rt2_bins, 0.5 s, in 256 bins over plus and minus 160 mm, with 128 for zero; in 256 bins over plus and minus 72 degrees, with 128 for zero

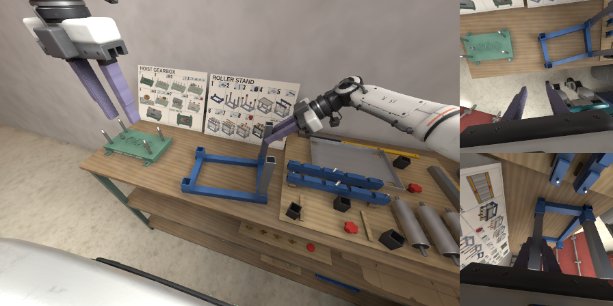R 608 1 166, -8 71 -70, -99 -11 1, 25. L 380 340 339, 0 0 -100, 0 -100 0, 50. Base. Head 15 45. Camera 148 22 525, 68 19 -71, 27 -96 0

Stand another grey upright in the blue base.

0 128 128 128 128 128 128 158 128 128 128 128 128 128 155 128 128 128 128 128
